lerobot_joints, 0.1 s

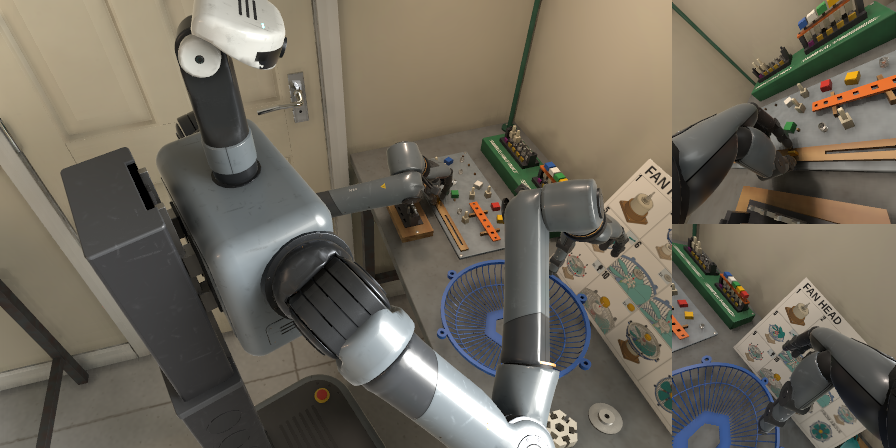R joints 22 49 -19 125 34 -89 43, 560 -233 193, 0 0 -100, 100 0 0, 96, tips 17 -13 122, 29 106 123, 6 107 125, -18 107 121. L joints 9 14 -26 103 -13 -74 45, 577 168 22, 8 3 -100, -97 -21 -9, 3, tips 17 -32 124, 25 -61 125, 6 -44 75, -13 -40 67. Torso joints 663. Base. Camera -68 -530 897, 31 62 -72, 86 -51 -7
{"right_j1.pos": 21.8, "right_j2.pos": 49.1, "right_j3.pos": -19.0, "right_j4.pos": 125.1, "right_j5.pos": 34.4, "right_j6.pos": -89.2, "right_j7.pos": 43.4, "right_grip.pos": 100, "right_thumb_x.pos": 16.8, "right_thumb_y.pos": -12.7, "right_thumb_z.pos": 121.9, "right_index_x.pos": 29.1, "right_index_y.pos": 106.0, "right_index_z.pos": 123.5, "right_middle_x.pos": 5.6, "right_middle_y.pos": 107.0, "right_middle_z.pos": 124.6, "right_ring_x.pos": -18.0, "right_ring_y.pos": 106.8, "right_ring_z.pos": 121.1, "left_j1.pos": 8.7, "left_j2.pos": 13.9, "left_j3.pos": -26.4, "left_j4.pos": 103.3, "left_j5.pos": -12.9, "left_j6.pos": -74.1, "left_j7.pos": 44.5, "left_grip.pos": 3, "left_thumb_x.pos": 17.0, "left_thumb_y.pos": -32.4, "left_thumb_z.pos": 123.9, "left_index_x.pos": 24.7, "left_index_y.pos": -60.7, "left_index_z.pos": 124.6, "left_middle_x.pos": 5.6, "left_middle_y.pos": -43.6, "left_middle_z.pos": 74.9, "left_ring_x.pos": -13.1, "left_ring_y.pos": -40.2, "left_ring_z.pos": 67.0, "t1.pos": 663.2, "forward.pos": 0.0, "left.pos": 0.0, "turn_left.pos": 0.0}

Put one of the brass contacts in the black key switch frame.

{"right_j1.pos": 21.8, "right_j2.pos": 49.1, "right_j3.pos": -19.0, "right_j4.pos": 125.1, "right_j5.pos": 34.4, "right_j6.pos": -89.2, "right_j7.pos": 43.4, "right_grip.pos": 100, "right_thumb_x.pos": 16.8, "right_thumb_y.pos": -12.7, "right_thumb_z.pos": 121.9, "right_index_x.pos": 29.1, "right_index_y.pos": 105.9, "right_index_z.pos": 123.5, "right_middle_x.pos": 5.6, "right_middle_y.pos": 107.0, "right_middle_z.pos": 124.6, "right_ring_x.pos": -18.0, "right_ring_y.pos": 106.8, "right_ring_z.pos": 121.1, "left_j1.pos": 8.7, "left_j2.pos": 13.9, "left_j3.pos": -26.4, "left_j4.pos": 103.4, "left_j5.pos": -13.0, "left_j6.pos": -74.0, "left_j7.pos": 44.6, "left_grip.pos": 2, "left_thumb_x.pos": 17.0, "left_thumb_y.pos": -35.4, "left_thumb_z.pos": 123.4, "left_index_x.pos": 24.7, "left_index_y.pos": -58.8, "left_index_z.pos": 124.7, "left_middle_x.pos": 5.6, "left_middle_y.pos": -43.6, "left_middle_z.pos": 75.3, "left_ring_x.pos": -13.1, "left_ring_y.pos": -40.2, "left_ring_z.pos": 67.2, "t1.pos": 663.2, "forward.pos": 0.0, "left.pos": 0.0, "turn_left.pos": 0.0}
